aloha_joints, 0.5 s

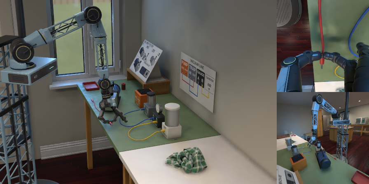R joints -41 62 -13 117 6 -3 -8, 560 212 43, 18 -13 -98, 80 60 7, 1, tips 0 -15 158, 30 105 171, 0 9 161, -30 104 171. Torso joints 791. Base. Camera 1468 -2114 1218, -27 89 -36, 96 29 0
[-0.708, 1.091, -0.226, 2.046, 0.111, -0.060, -0.140, 0.01, 0.000, -0.015, 0.158, 0.030, 0.105, 0.171, 0.000, 0.009, 0.161, -0.030, 0.104, 0.171, 0.791, 0.000, 0.000, 0.000]

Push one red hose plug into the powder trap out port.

[-0.626, 1.040, -0.133, 2.008, -0.151, -0.074, -0.371, 0.00, 0.000, -0.011, 0.156, 0.030, 0.113, 0.166, 0.000, 0.003, 0.157, -0.030, 0.112, 0.167, 0.791, 0.000, 0.000, 0.000]
